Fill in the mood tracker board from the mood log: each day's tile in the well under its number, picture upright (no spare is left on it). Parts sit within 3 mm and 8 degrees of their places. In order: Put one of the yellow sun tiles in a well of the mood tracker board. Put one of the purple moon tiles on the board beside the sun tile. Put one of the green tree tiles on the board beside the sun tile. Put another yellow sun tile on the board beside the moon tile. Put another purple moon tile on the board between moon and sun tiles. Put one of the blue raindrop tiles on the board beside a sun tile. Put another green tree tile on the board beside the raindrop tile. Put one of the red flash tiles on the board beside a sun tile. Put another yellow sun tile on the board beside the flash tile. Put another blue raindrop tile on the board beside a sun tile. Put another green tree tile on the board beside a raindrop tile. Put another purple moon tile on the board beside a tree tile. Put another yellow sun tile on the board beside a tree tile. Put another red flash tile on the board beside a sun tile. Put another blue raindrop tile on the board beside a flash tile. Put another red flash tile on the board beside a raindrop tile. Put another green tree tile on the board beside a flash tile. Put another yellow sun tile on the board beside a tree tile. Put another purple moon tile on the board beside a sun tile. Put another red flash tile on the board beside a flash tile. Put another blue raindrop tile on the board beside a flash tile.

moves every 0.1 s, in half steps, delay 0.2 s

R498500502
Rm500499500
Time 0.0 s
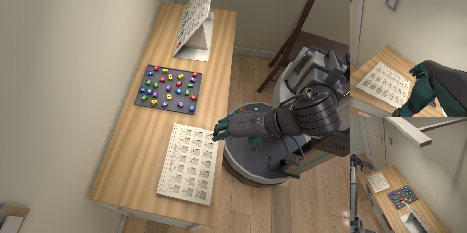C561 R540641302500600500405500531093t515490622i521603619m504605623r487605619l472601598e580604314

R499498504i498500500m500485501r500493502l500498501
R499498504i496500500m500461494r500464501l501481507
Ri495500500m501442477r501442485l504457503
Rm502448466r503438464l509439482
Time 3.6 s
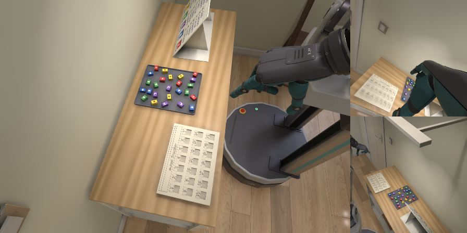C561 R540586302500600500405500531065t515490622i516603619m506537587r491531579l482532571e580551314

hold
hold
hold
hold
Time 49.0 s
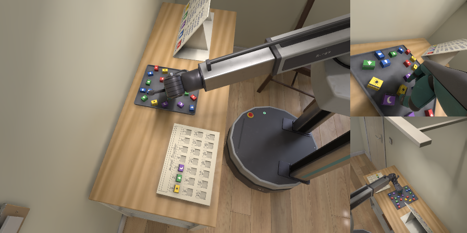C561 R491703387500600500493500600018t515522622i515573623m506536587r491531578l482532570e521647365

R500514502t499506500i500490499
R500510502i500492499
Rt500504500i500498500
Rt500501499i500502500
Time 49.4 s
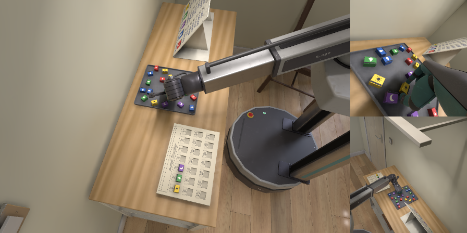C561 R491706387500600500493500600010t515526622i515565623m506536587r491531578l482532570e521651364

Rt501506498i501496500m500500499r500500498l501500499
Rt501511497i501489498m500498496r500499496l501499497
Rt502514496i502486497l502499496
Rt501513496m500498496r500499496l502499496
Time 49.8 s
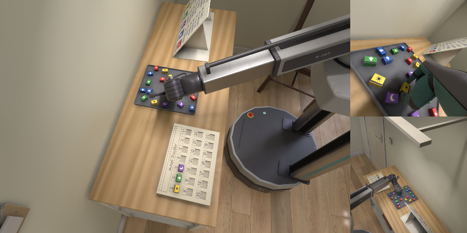C561 R491706387500600500493500600008t515528622i516566623m506536586r491531577l482532570e521651364

Rt501515496i502485497m501498496r500499496l502500496
R500492502m501498496r500499496l501500496
R500482502m500499496r500499496l501499496
R500472500500494500500t502516495m500499496r500499496l501499496
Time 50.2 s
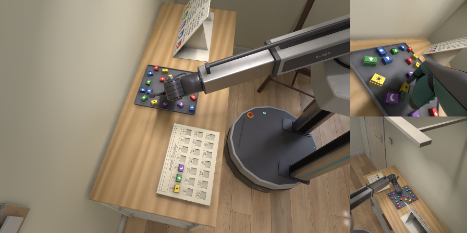C561 R491706387500600500493500600005t515529622i515565623m507533581r492530573l483531564e521651364

R500466498500488500500i502488497m500499496r500499496
R501466492500478500500m500499496r500499496l500500498
R504470486500468500500i502487497m500499496r500499496
R507476481500462500500
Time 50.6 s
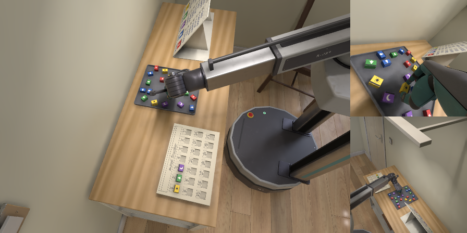C561 R491700386500600500487500599005t515528622i516564623m507532576r492529569l484530560e522646364

R507482475498462500500m500500497r500500496l500501499
R508486471498462500500
R508490469500462500500
R508494469500462500500t501514495m500501498r500501498l501501500
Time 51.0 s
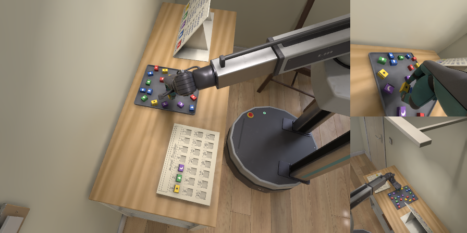C561 R492695381500600500460500592004t515529622i515565623m507532572r492528566l483530558e530641363

R508498469498462500500
R508500469498462502500
R508500469500462502500
R508500469500462500500
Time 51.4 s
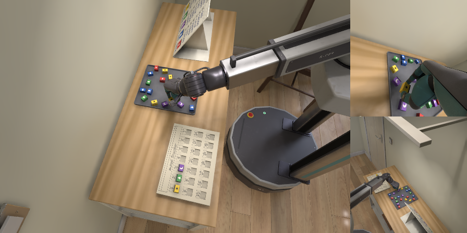C561 R494694374501600501435500576005t515529622i515565623m507533570r492529565l483531557e538639361

R508500471498462500500
R508500471498462500500
R508500469498462500500
R508500469498462500500
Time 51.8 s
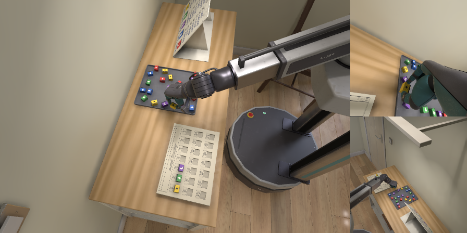C561 R496694367500600501416500554005t515529622i515565623m507533570r492529565l483531557e544639361

R508500469500462500500
R508500469500462500500
R508500469498462500500
R508500469498462500500
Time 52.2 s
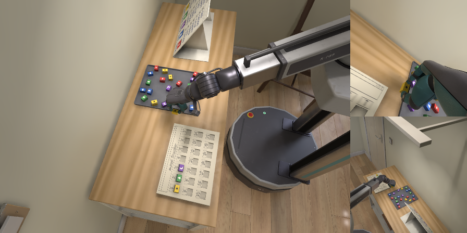C561 R498694359500600502404500528005t515529622i515565623m507533570r492529565l483531557e549639361

R508500469498462500500
R508500469498462500500
R506498471498462500500
R506498471498464500500
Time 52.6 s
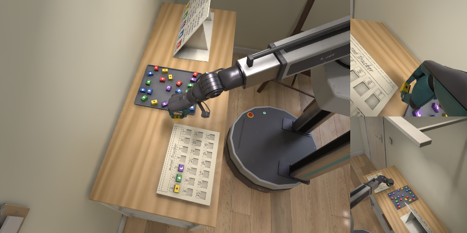C561 R500694352500600502400500499005t515529622i515565623m507533570r492529565l483531557e551639362

R508500469498464500500
R508500469498462500500
R508500469498462500500
R508500469498462498500
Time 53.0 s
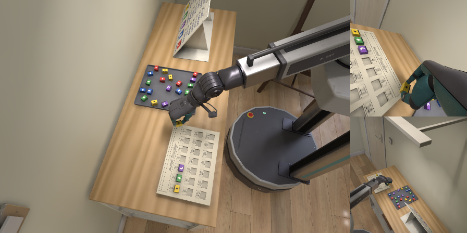C561 R502694344499600502404500471005t515529622i515565623m507533570r492529565l483531557e551639362

R508500469498462498500
R508500469498462498500
R506500469498462500500
R506500469498460500500
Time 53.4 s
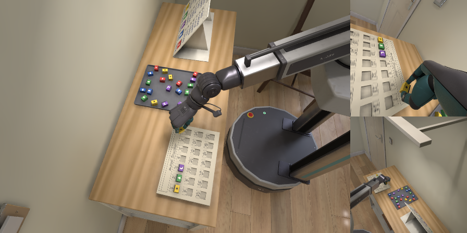C561 R504694336499600501418500442005t515529622i515565623m507533570r492529565l483531557e549639361

R508500469498460498500
R508500469498462498500
R508500469498462498500
R508506471498462500500
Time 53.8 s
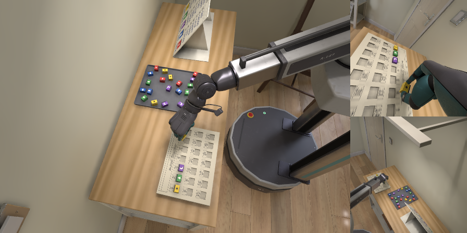C561 R505694330499600501436500423005t515529622i515565623m507533570r492529565l483531557e545639360

R505514474498462500500
R505518480500464498500
R504518484500466498500t503514495r499500498
R503518490498472500500
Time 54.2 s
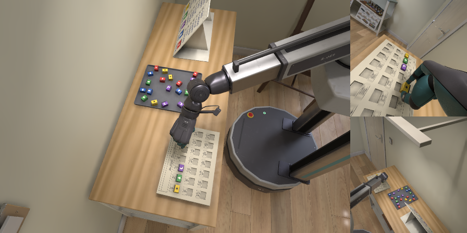C561 R507696323498600501460500408005t515529622i515565623m507533570r492529565l483531557e540641358

R501516496498480500500
R498510500500490498500
R500504500500496498500
R500502500
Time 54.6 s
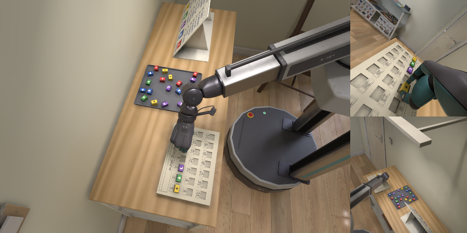C561 R508700321498600500478500402005t516529622i515565623m507533570r492529564l483531556e535644356

R500500502
Rt500514496i502485497
hold
hold
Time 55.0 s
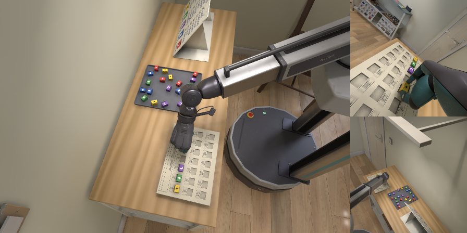C561 R508700321499600501479500402005t516529622i515565623m507533570r492529564l483531556e534645356

R500502502494498501500
R501504504490496503500
R501506504
R500508502498498500500t501512496i501490498r500500499
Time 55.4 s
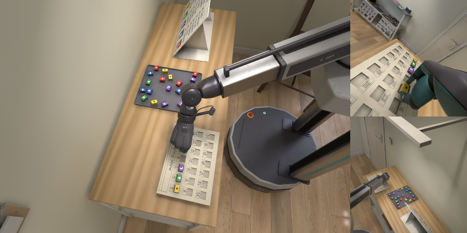C561 R508701321498600498480497402005t515528622i516564622m507533570r492529564l483531556e534646356

R500510502t500504499i500497499l500500501
R500510502t500499500i500501500r499500500l499500500
Rr499500500l501500500
Rt500499500r500500499l501500500
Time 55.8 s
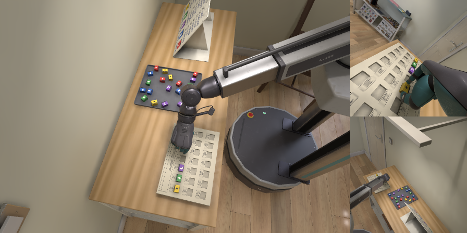C561 R508702321498600496481496402006t515528622i515565623m507533570r492529564l483531557e534648358

Rt500499500i500501500r501500500l501500500
Rt500497500i500502500
Rt500494500i500508500m500500504r500500503l500500502
Rt500491500i500511500m500501505r499501506l500500508
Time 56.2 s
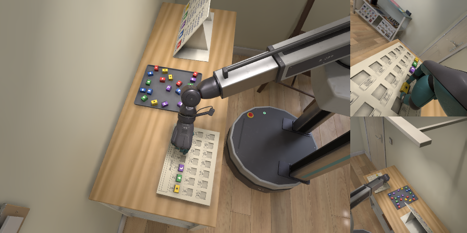C561 R508703321498600496481496402009t515526622i515566623m507533570r492529565l483531556e534648358

Rt500493500i500509500m500502511l500500510
Rt500497500m500501506l500501510
Ri500501500m500501504r500501503
R498494502m499501506r500501503l500502504
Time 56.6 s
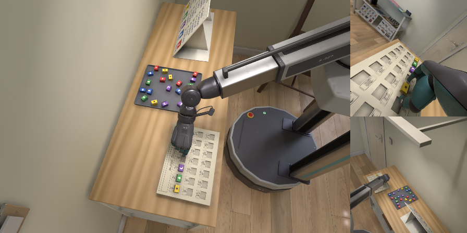C561 R508703321498600496481496402022t515518622i515577623m507534578r492530571l483531563e534648358

R500486502r500501503l500501502
R499478504500504500500r500501503l500501502
R498474504500508500500t500501500m500502503r500500503l500500503
R497476508500518500500t500504500i499496500
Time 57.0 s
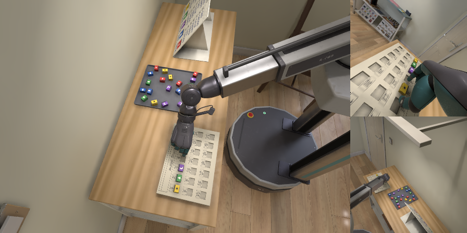C561 R508701321498600496481496402023t515518622i515577623m506535584r492531576l482532568e534647358

R494478513500530500500t500505500i499495500
R493482521500536500500t500505500
R490488527500536500500t500501500i500498500
R488492531502536500500t501506498i501494499m500499499r500500498l501500499
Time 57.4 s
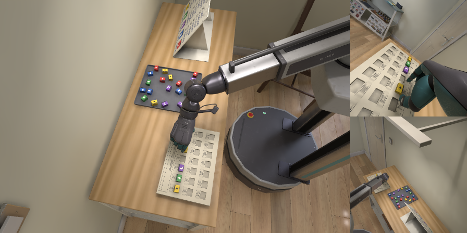C561 R507696323497600497465496407018t515522622i515573623m506536586r492531578l482532570e538643359

R488496533502538500500t500501500i500498500m500500501r500500499l501500500
R488498533500538500500t500503499i500497500m500499500
R487500535500536500500t500507498i501493499m500499497r500499497l501500498
R485500534502536500500t500499500i500501500m500501500r499500500l500500501
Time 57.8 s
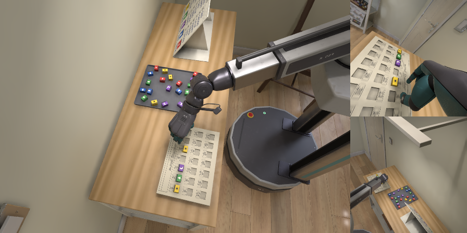C561 R505695329497600498440497420012t515526621i515569623m506536587r492531578l482532570e543641361

R485500534502538500500t500498501i500502500m500501501
R487500535500538500500
R487500535500536500500
R488500533502536500500
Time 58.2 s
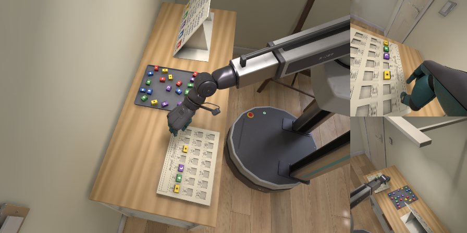C561 R502695336497600499420497440012t515526622i515569623m506537587r491531578l482532570e547641363

R488500533502536500500
R486498532502536500500
R485498534502538500500
R485500534500538500500
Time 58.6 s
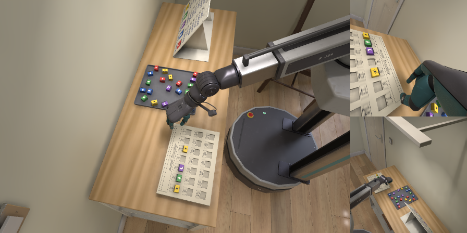C561 R499695344497600499407497464013t515525622i515569623m506537587r491531578l482532570e549641364

R487500535500536498500
R487500535502536498500
R485500534502538500500
R486500532502538500500
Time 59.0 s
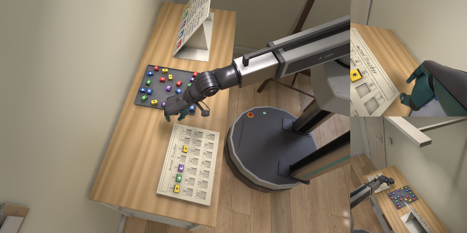C561 R496695352498600500400498495013t515525622i515569623m506537587r491531578l482532570e548640363

R487500535502538498500
R485500534500538498500
R485500534500536500500
R487500535502536500500
